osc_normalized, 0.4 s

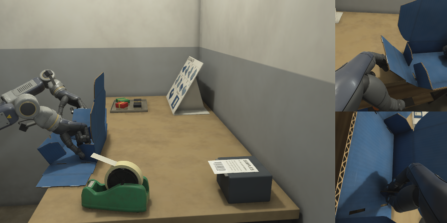R 563 -85 23, 44 -25 -86, 53 85 2, 0, tips 11 38 124, 23 49 125, 6 49 121, -10 42 56, -22 42 51. L 465 207 70, 4 -68 -73, -100 -6 0, 76, tips 15 -1 124, 24 -92 125, 6 -92 125, -10 -41 66, -21 -39 59. Base. Camera 768 -1007 422, 8 96 -27, 100 -9 -1

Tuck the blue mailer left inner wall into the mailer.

[0.000, 0.000, 0.000, 0.000, 0.000, 0.000, 1.00, 0.000, 0.000, 0.000, 0.000, 0.000, 0.000, 0.000, 0.000, 0.000, 0.000, 0.000, 0.000, 0.000, 0.000, 0.000, -0.036, -0.247, 0.035, 0.112, -0.298, 0.258, -0.59, 0.000, 0.000, 0.000, 0.000, 0.000, 0.000, 0.000, 0.000, 0.000, 0.000, 0.000, 0.000, 0.000, 0.000, 0.000, 0.000, 0.000, 0.000]
